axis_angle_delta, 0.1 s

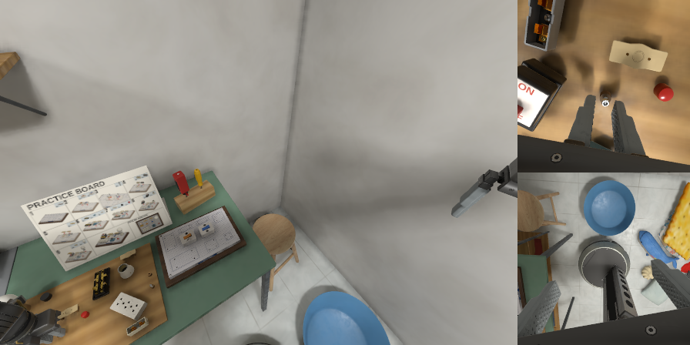R 310 -400 545, 0 0 -100, -64 -77 0, 110. L 222 642 39, 0 0 -100, 53 -85 0, 21. Base. Head 1 43. Camera 132 1 834, 73 1 -69, 1 -100 0

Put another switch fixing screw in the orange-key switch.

right position: 0.0 0.0 0.0
left position: 0.1 -0.1 0.0; gripper: 1.5
base: 0.0 0.0 0.0
